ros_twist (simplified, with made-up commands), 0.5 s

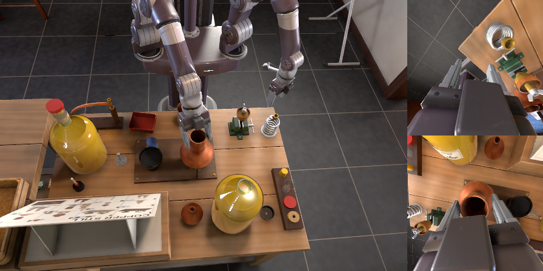R 538 -9 933, 34 14 -93, 35 -94 -1, 74. L 296 352 843, 0 -1 -100, 58 -81 0, 60. Base. Camera 1039 -84 1813, -50 9 -86, 9 99 6

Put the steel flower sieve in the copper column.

right_twist: {linear: {x: -0.008, y: -0.016, z: 0.070}, angular: {x: -0.01, y: 0.01, z: -0.02}}
right_gripper: {position: 0.074}
left_twist: {linear: {x: -0.008, y: -0.074, z: 0.009}, angular: {x: 0.02, y: -0.04, z: -0.22}}
left_gripper: {position: 0.060}
cmd_vel: {linear: {x: 0.000, y: 0.000}, angular: {z: 0.000}}
